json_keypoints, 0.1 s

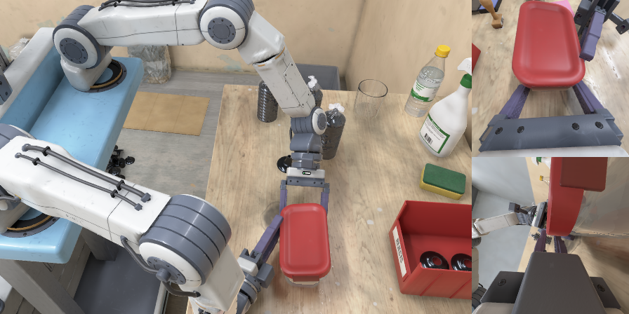R 722 -96 60, 43 90 3, 21 -7 -97, 16. L 778 -80 19, 0 -78 -62, -100 0 0, 76. Camera 667 -532 767, -5 66 -75, 100 8 0
{"right": {"points": [670.5, -204.2, 56.7, 718.7, -94.9, 77.5, 726.3, -97.4, 42.9]}, "left": {"points": [778.7, 13.5, 94.0, 730.3, -80.0, 19.2, 826.2, -80.4, 19.0]}}

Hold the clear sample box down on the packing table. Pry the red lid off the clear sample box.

{"right": {"points": [664.1, -203.4, 57.6, 713.7, -94.5, 71.2, 718.1, -95.9, 51.7]}, "left": {"points": [778.6, 13.3, 90.4, 735.2, -79.8, 15.0, 821.2, -80.1, 14.8]}}
